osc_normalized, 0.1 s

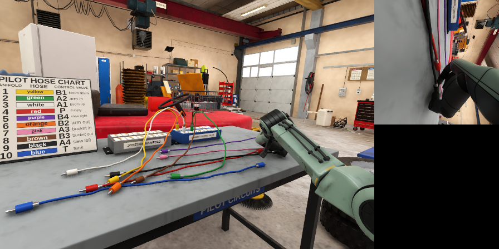R 419 -379 857, -29 -73 -62, 92 -40 3, 11, tips 22 35 128, 23 78 131, 8 53 89, -13 49 79. Camera 133 435 1100, 71 -68 -18, -69 -73 4

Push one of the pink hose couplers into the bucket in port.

[-0.003, -0.008, 0.034, 0.000, 0.000, 0.000, 0.79, 0.000, 0.000, 0.000, 0.000, 0.000, 0.000, 0.000, 0.000, 0.000, 0.000, 0.000, 0.000]
